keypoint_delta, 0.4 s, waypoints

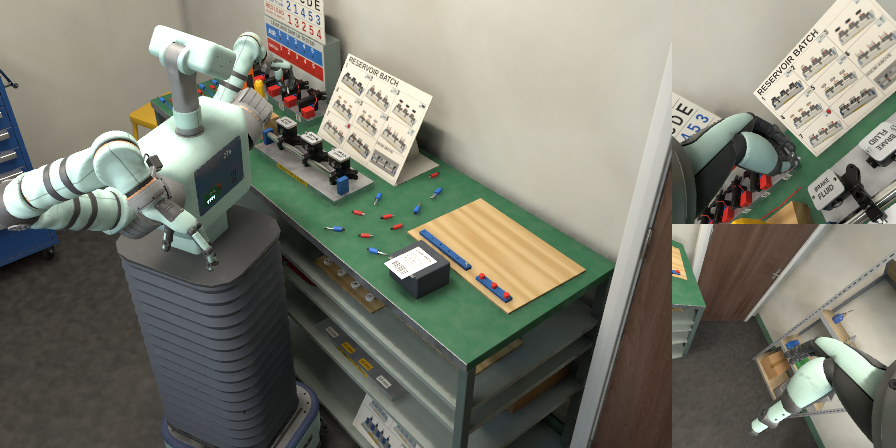R -287 780 955, 0 100 0, 88 0 -47, 81, tips 13 -10 103, 18 89 104, 3 90 105. L -205 1041 2107, 9 100 4, -77 9 -63, 3, tips 13 -33 105, 20 -50 105, 5 -47 105. Base. Camera 1284, -3 60 80, 100 4 0

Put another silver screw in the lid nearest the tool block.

R499499501500501500500501500 L500563502504500501497501496t500499499i499500500m500500500 B500500500
